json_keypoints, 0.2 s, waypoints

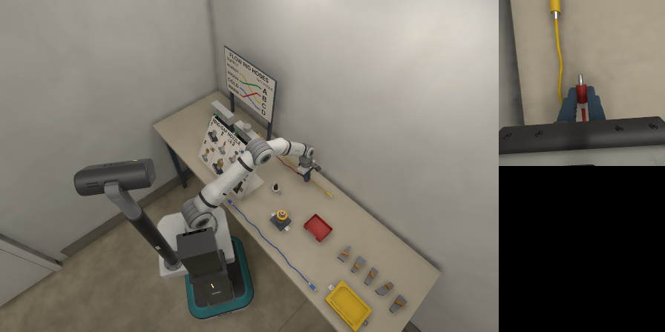R 221 -642 894, -23 -15 -96, -49 87 -2, 14. Base. Camera -489 -99 2195, 55 -15 -82, -25 -97 1
{"arm": {"points": [248.1, -624.5, 1009.3, 229.2, -657.0, 894.1, 212.4, -627.2, 893.5]}, "base": [0.0, 0.0, 0.000]}

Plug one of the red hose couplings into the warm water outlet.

{"arm": {"points": [258.2, -606.0, 1065.3, 231.5, -643.9, 954.1, 219.2, -627.6, 953.4]}, "base": [0.3, 0.0, 0.000]}
